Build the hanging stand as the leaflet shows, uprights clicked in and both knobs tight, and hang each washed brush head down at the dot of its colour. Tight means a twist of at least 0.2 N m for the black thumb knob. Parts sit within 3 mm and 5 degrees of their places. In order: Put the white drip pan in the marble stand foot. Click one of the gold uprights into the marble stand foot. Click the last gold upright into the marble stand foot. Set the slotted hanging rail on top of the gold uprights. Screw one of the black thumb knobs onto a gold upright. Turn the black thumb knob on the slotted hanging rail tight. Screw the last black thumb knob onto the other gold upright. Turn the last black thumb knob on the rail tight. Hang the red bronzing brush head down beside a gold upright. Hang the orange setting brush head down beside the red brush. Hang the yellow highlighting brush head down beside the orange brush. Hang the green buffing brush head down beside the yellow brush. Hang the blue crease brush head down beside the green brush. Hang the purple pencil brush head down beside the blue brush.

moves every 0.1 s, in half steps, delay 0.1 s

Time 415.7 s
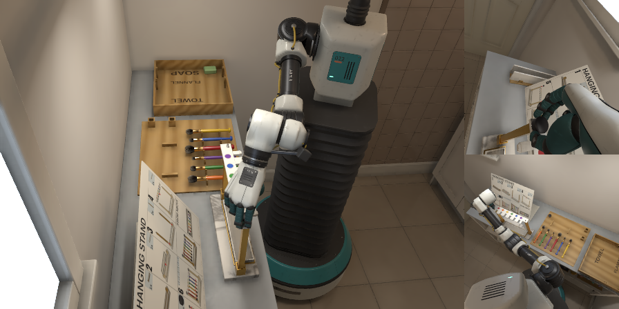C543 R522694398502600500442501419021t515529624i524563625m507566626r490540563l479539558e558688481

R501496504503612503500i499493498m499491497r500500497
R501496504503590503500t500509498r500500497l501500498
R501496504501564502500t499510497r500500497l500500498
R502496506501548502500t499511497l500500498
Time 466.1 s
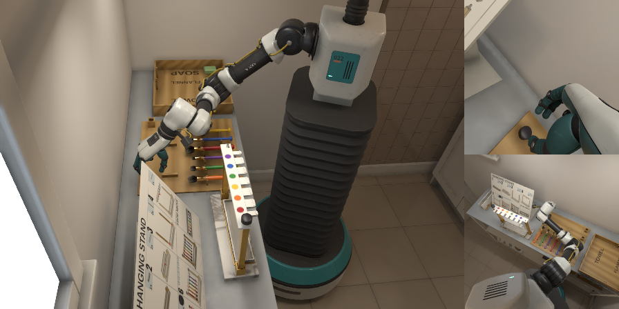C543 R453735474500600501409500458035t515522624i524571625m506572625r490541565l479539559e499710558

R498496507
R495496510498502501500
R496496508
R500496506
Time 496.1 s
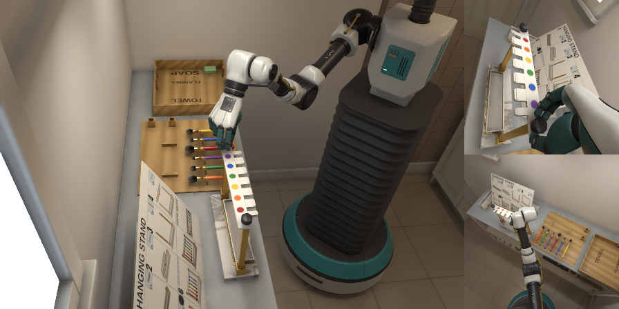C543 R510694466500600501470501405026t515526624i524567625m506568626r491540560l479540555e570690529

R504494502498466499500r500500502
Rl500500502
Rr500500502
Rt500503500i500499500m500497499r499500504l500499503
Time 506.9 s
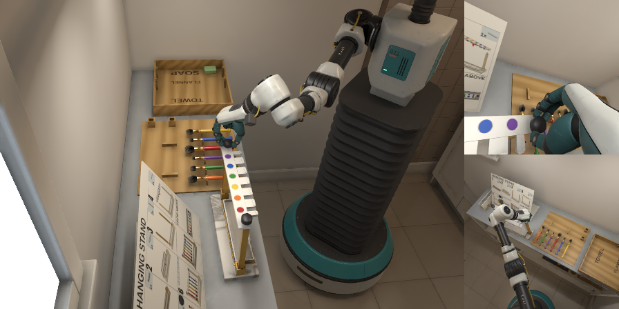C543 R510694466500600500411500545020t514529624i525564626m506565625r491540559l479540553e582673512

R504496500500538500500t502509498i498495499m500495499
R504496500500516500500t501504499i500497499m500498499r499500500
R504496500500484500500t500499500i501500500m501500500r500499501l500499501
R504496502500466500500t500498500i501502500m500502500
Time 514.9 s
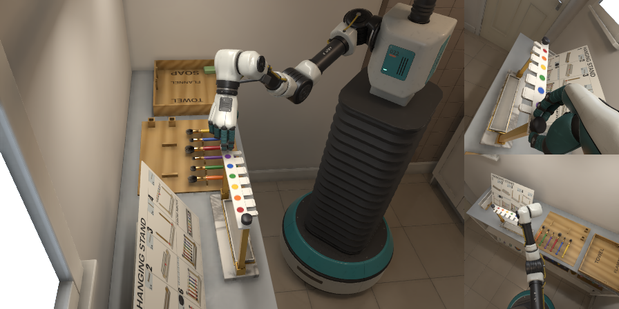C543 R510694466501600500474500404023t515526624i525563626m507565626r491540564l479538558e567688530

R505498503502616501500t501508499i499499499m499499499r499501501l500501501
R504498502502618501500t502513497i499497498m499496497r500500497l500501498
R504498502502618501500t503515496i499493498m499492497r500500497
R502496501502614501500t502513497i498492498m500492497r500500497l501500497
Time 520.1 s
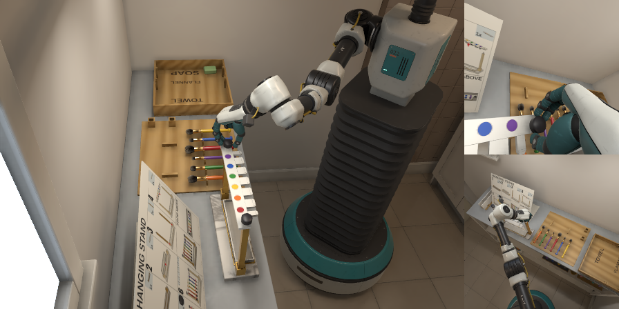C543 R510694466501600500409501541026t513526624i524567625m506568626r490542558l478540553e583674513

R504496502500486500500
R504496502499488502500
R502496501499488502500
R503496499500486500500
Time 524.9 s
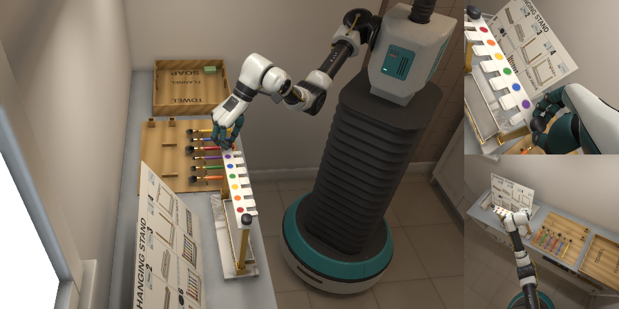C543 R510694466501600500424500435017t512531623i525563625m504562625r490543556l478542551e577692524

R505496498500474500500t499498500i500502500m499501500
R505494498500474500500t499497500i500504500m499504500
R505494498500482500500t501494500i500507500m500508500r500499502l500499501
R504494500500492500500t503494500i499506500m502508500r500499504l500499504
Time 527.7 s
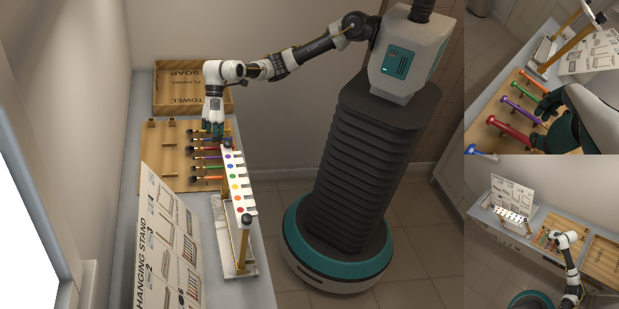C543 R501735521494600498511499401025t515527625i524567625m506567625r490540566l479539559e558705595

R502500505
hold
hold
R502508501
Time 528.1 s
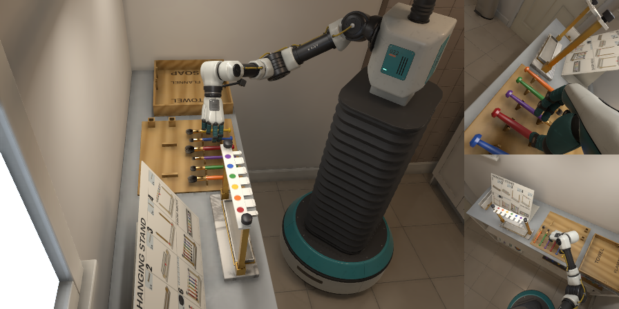C543 R501735522494600499513499401025t515527625i524567625m506567625r490540566l479539559e558705595

R502522501
R502536501503502499500
R500544500
R501542498
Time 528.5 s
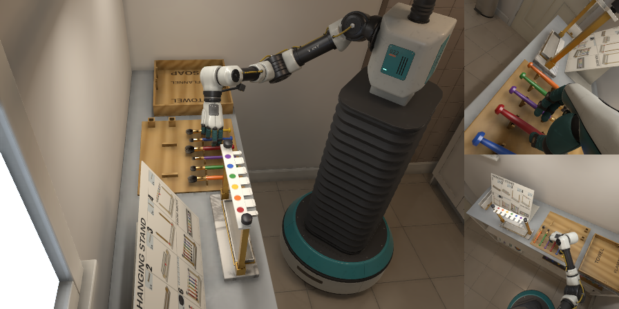C543 R500743522495600500512500401025t515527625i524567625m506567625r490540566l479539559e560708593

R502532501
R502520501
R502510501
hold
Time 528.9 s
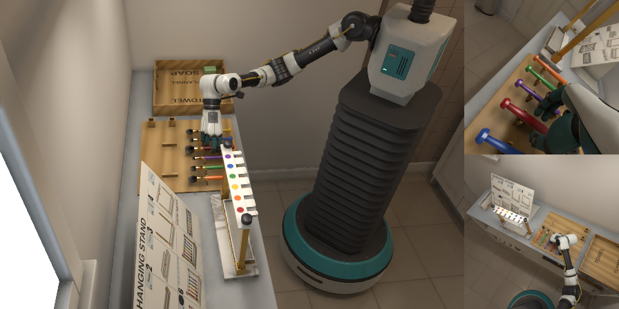C543 R500749522494600500512500401025t515527625i524567625m506567625r490540566l479539559e561710592

hold
hold
R503498499t500504499m500499499
R503500499t500508498i499498500m500497499r500500498l500501498
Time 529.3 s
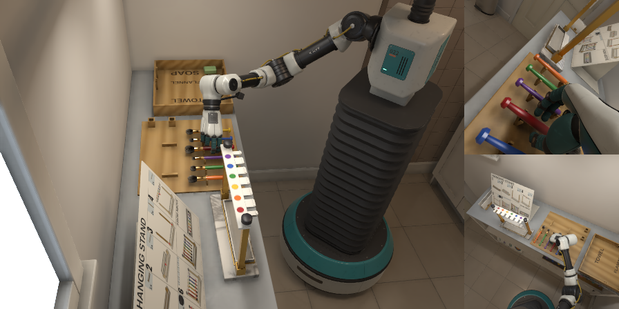C543 R500749522494600500512500401024t515528625i524567625m506566625r490540566l479539559e561710592

Rt500505500i500496500m500495500r500500501l500501500
Rr500500501l500500501
Rt500501501i500496501m500496501r500500501
Rt500503500i500496500m500495500
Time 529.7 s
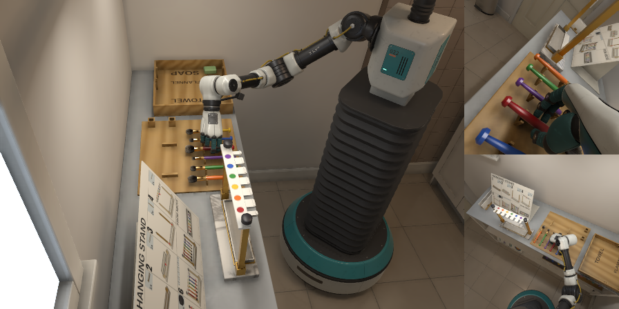C543 R500749522494600500512500401015t515532624i524563625m506562625r490540566l479539560e561710592

Rt500505500i500495500m500499500
Rt500500499i500494500
Rt500503499i500498500m500497499
Rt501508497i499497498m500494498r500500498l500500498
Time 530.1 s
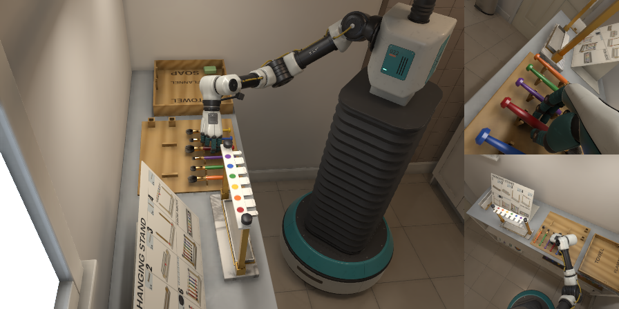C543 R500749522494600500512500401013t515532625i524559626m506561626r490540566l479539560e561710592

Rt501514496i499496497m500494497r500500497l501500497
Rr500500497
R504488500r500500497l501501497
R504476500i499495499m499494498r500500497
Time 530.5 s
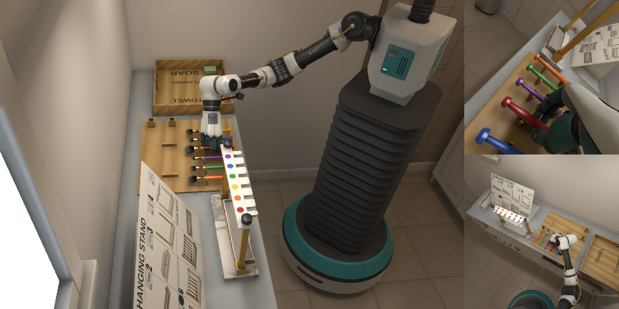C543 R500749522494600500512500401011t515534624i524560625m507560625r490540563l479539557e561710592

R503454499r500500497l500500498
R503436499498502499500r500500497l500500498
R512428495495514497500
R523432489489530495500r500501497l500501498
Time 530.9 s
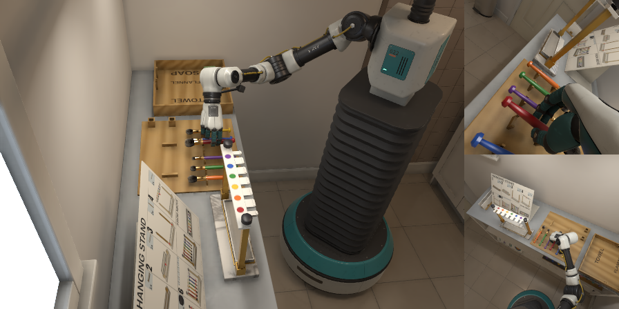C543 R501737521495600498507499400011t515534624i524560625m506560625r490540559l479540554e559706595

R533444483480546490500
R540456478471558485500
R539464477464562482500r499501498l500501498
R535468480459560479500
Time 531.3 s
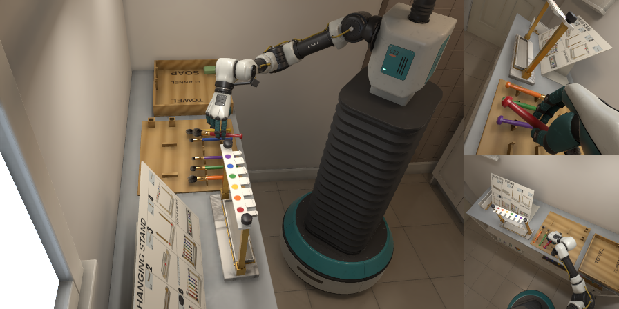C543 R508727516501598480467481408011t515534624i524560625m506560625r490541557l478541552e561703612

R529470483458554476500
R526472484456550476500i499494498r500502499
R523474485453548474500
R523474485451548473500
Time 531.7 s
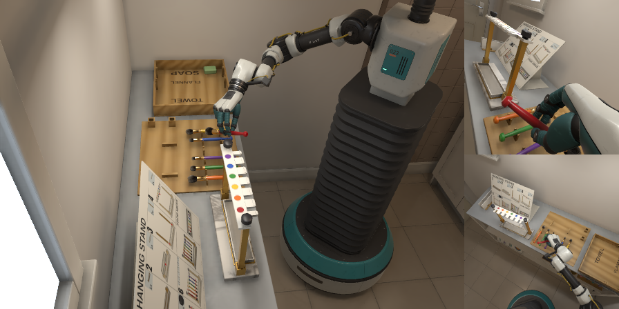C543 R514721512504585448431465437011t515534624i524560625m506560625r490543556l478541551e567701623

R522476487449546472500
R522478489449544472500
R522482491447546471500
R525484495446546470500
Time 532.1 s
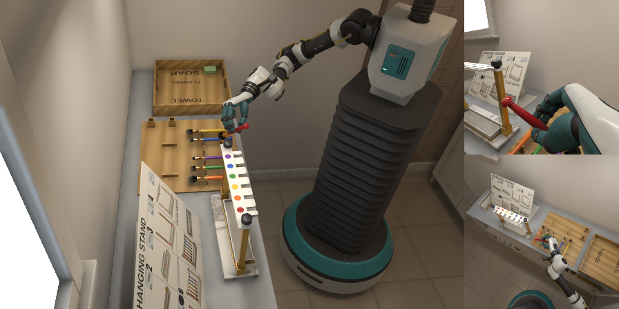C543 R518716509496559420409466479011t515534624i524560625m506560625r490543556l478541551e581716621

R530488498445546472500
R538490501444546474500
R546496508443544475500
R552502513447540480500
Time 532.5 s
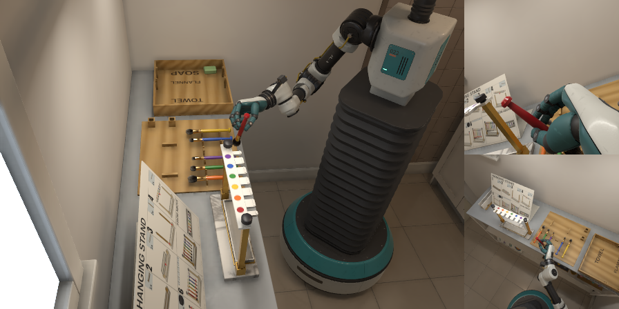C543 R525713509475525406404486522011t515534624i524560625m506560625r490543556l478541551e606732608

R545506514460530486500
R532504512473518491500
R518502509485510495500
hold
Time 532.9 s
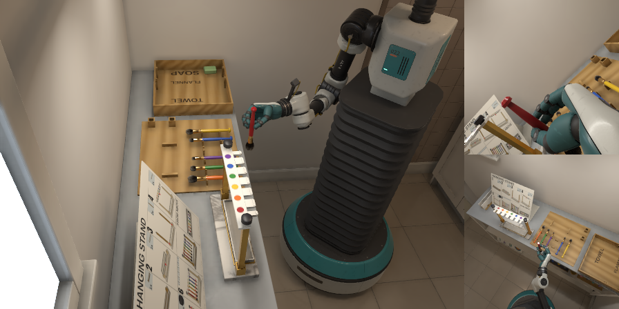C543 R532713512460507408408501540011t515534624i524560625m506560625r490543556l478541551e622735603

hold
hold
R502498496
hold
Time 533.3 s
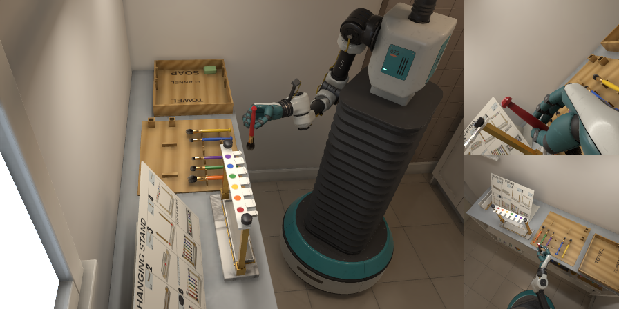C543 R532713512460506408408501540011t515534624i524560625m506560625r490543556l478541551e622735603

B501501500
B504505499
B509512497
B515518495
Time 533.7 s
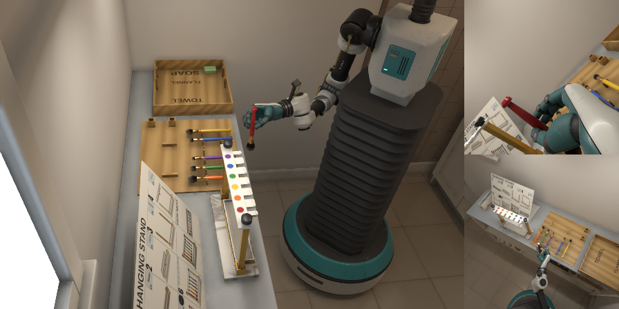C543 R532713511460506409408501540011t515534624i524560625m506560625r490543556l478541551e623736600

B521524493
B525530491
B529535490
B533539489
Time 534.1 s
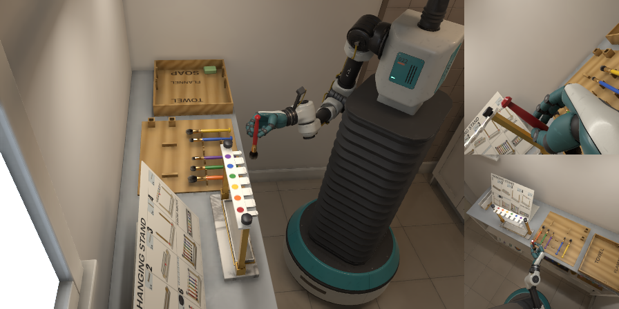C543 R535713497458506410409501542011t515534624i524560625m506560625r490543556l478541551e628736584

B537544487
B540547486
B542550486
B544551486
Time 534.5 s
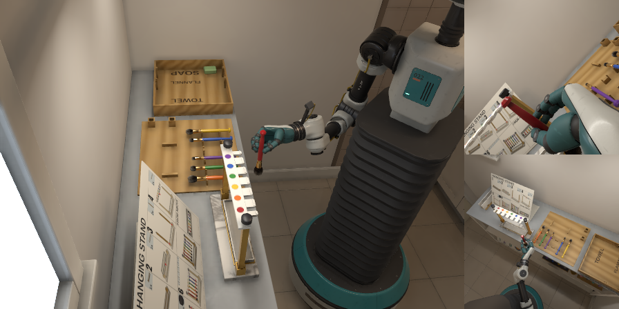C543 R538713476454506411411501546011t515534624i524560625m506560625r490543556l478541551e635736560

B545552485
B545553484
B544553485
B544552485
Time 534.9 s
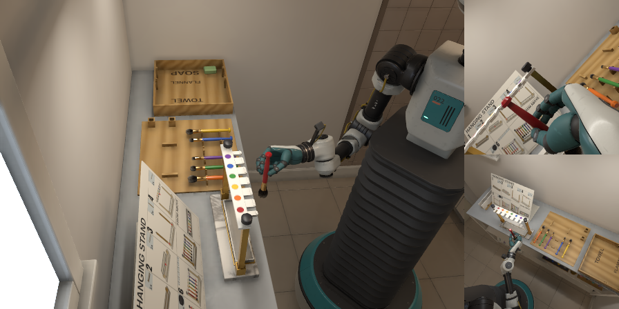C543 R541713452450506414414501550011t515534624i524560625m506560625r490543556l478541551e641735532

B543550486
B540547487
B537544487
B533540488
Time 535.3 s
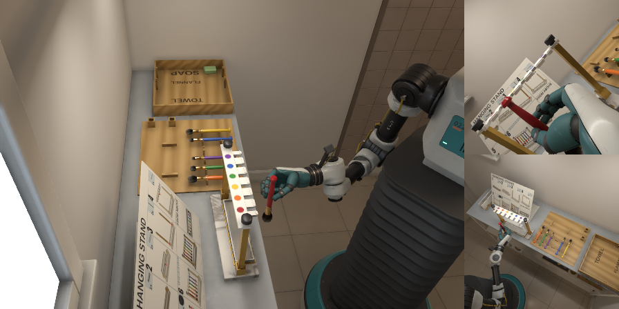C543 R542714430446506416416501554011t515534624i524560625m506560625r490543556l478541551e645735506

B530535490
B526530491
B521525493
B516519495
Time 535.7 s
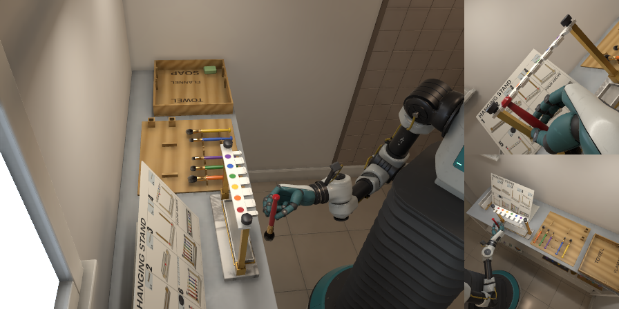C543 R542714415444507417417501556011t515534624i524560625m506560625r490543556l478541551e647735489

B510512496
B505506498
hold
hold
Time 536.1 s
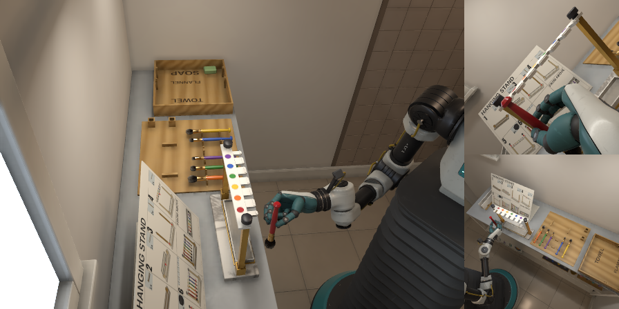C543 R542713412443506418418501557011t515534624i524560625m506560625r490543556l478541551e648735485

hold
hold
R502496494
R491496495502500501500
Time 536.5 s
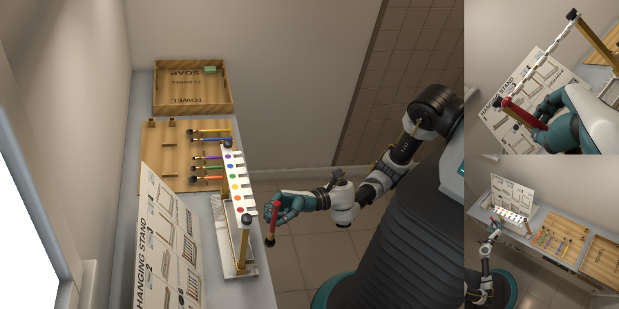C543 R542713412443506418418501557011t515534624i524560625m506560625r490543556l478541551e648736484

R479496494
R465496492502500501500
R455494491504500501500
R453496491
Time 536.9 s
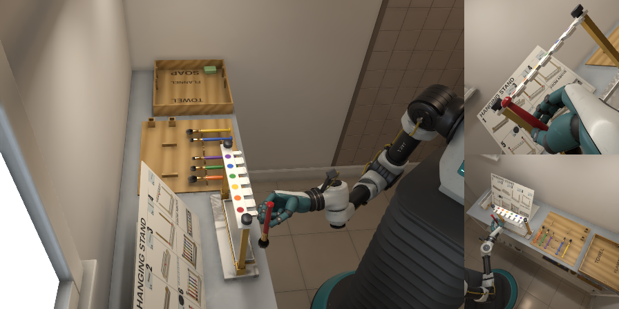C543 R535713411444507418418499557011t515534624i524560625m506560625r490543556l478541551e640736483

R459496490
R469498491
R475498493
R483498495
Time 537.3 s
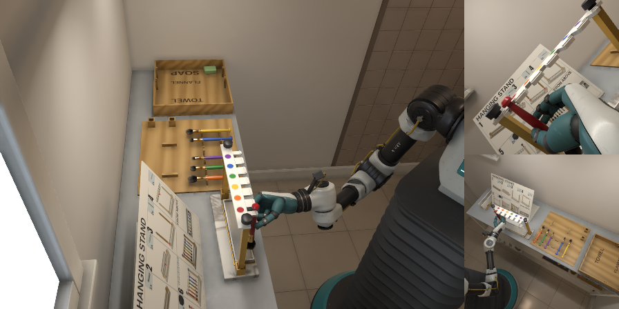C543 R527713410444508418418499557011t515534624i524560625m506560625r490543556l478541551e633735482

R490500497
R496504499
R499504498
R501502498
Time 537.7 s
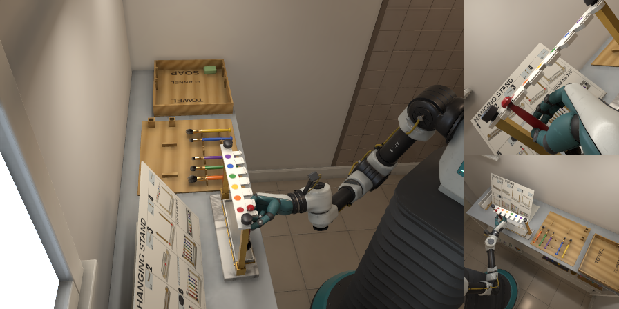C543 R525715409443508418418499557011t515534624i524560625m506560625r490543556l478541551e631735482

R502500499
hold
R502498499t502511497i498494498
hold
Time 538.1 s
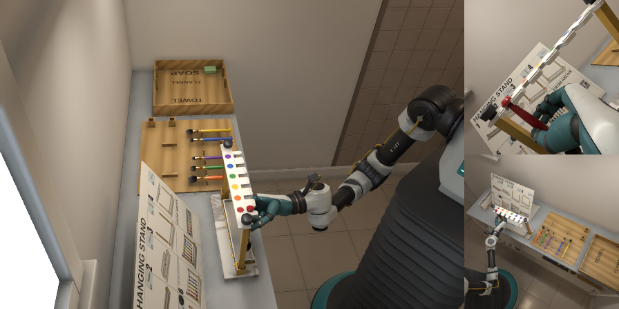C543 R525715409443508418418499557011t515534624i524560625m506560625r490543556l478541551e632735482

hold
hold
hold
R499500498
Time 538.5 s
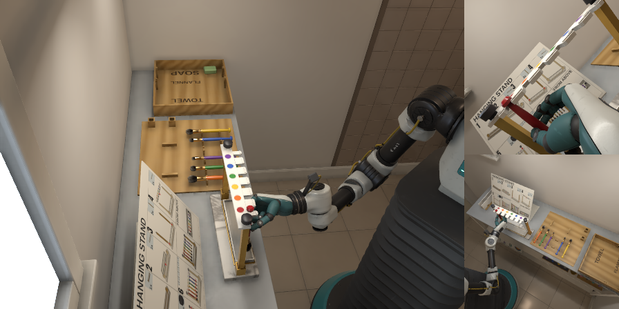C543 R525715409443508418418499557011t515534624i523560625m506560625r490543556l478541551e632735482

hold
hold
hold
hold
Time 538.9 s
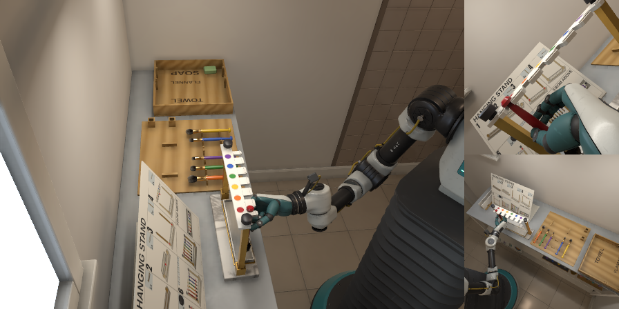C543 R525715409443508418418499557011t516534624i523560625m506560625r490543556l478541551e631735482

hold
R501498498t500511497
R500496500502500499500
R502496501
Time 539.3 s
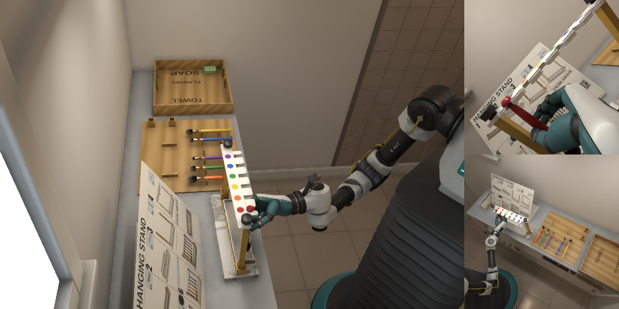C543 R525715410443508418418499557011t515534624i523559625m506560625r490543556l478541551e631735482

R502498501
hold
R502500501
R502502501
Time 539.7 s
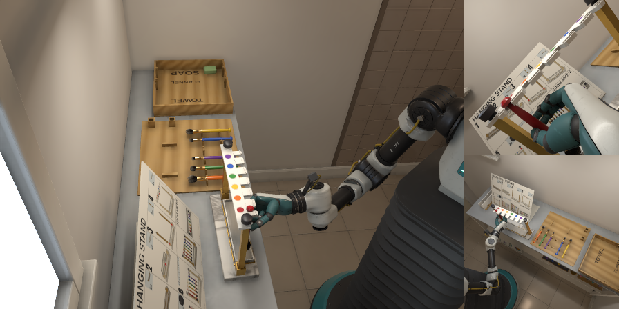C543 R525715410444509418418499557011t515534624i523559625m506560625r490543556l478541551e631735482

hold
R500502500
hold
hold
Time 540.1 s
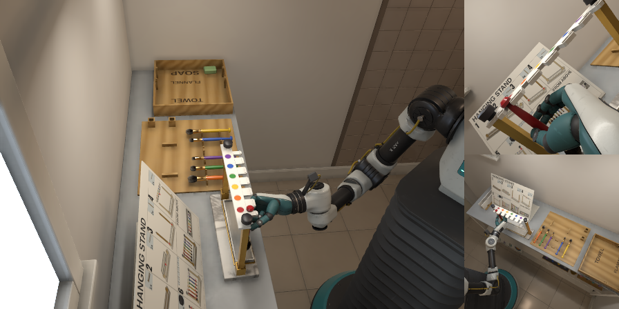C543 R525715410444509418418499557011t516534625i523559625m506560625r490543556l478541551e631735482

hold
R502500499
Rt499512496i500495498
hold
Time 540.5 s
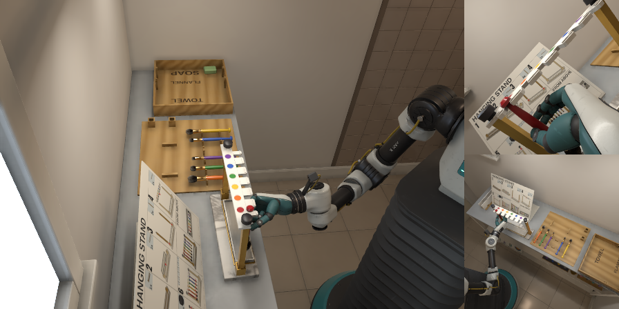C543 R525715410444509418418499557011t516534624i523559625m506560625r490543556l478541551e631735482

R500500500498500499500
R500502500
R502504499498500501500
R502504499
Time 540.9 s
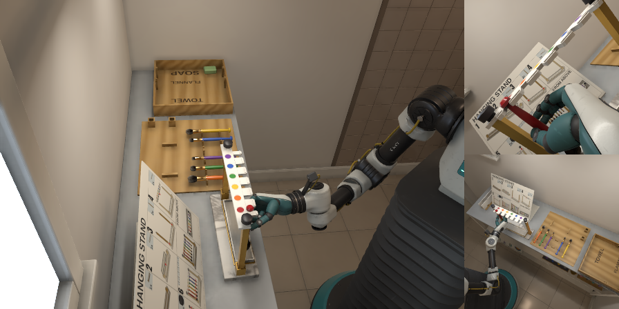C543 R525715410444507418418499557011t516534624i524559625m506560625r490543556l478541551e631735483

hold
Rt498511496m500493497
hold
hold
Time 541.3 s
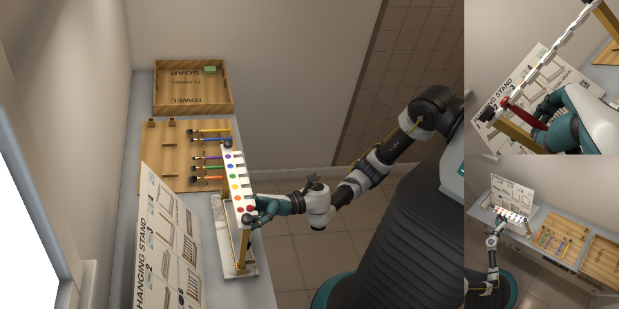C543 R525715410444507418418499557011t516534624i524560625m507560625r490543556l478541551e631735483

hold
Rt498508498i499496499m500495498
Rt499503499i500499499m500498499
Rt500499500i500501500m500501500
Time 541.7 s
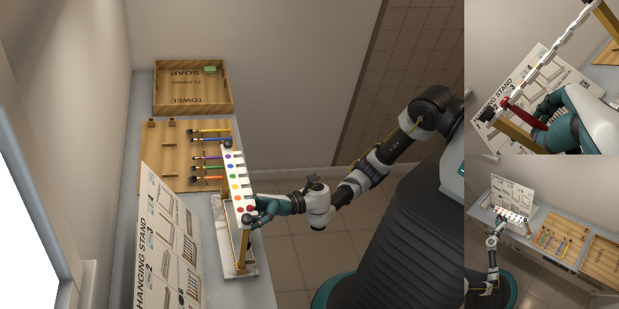C543 R525715410444507418418499557012t516533624i524560625m507560625r490543556l478541551e631735483

Rt500497500i500503500m500503500
Rt500496500i500504500m500504500
hold
Rm500503500r500499502l500499501
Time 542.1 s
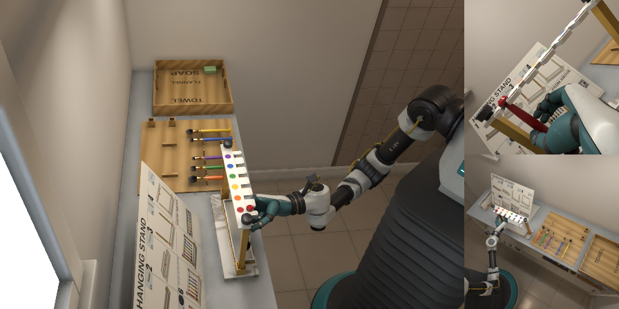C543 R525716410443507418418499557019t516529624i524564625m507564625r490543556l478541551e631735483

Rr500498506l500498505
Ri500501501m499501500r500499504l500499504
Rt499500500r500497504l501498504
Ri500501500r500498504l501499504
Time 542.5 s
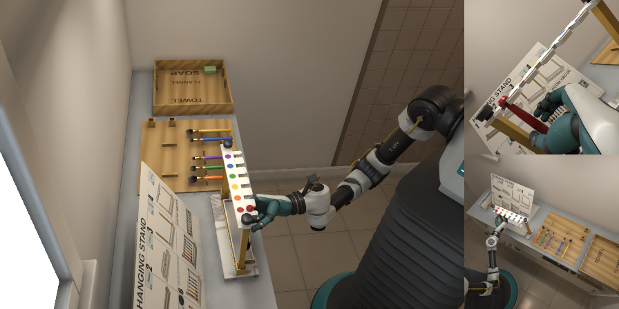C543 R525716410444507418418499557022t515529624i524565626m506565625r490541561l478540555e631735483

Rl501500504
hold
R502496499r500500502
R511496505l500500501
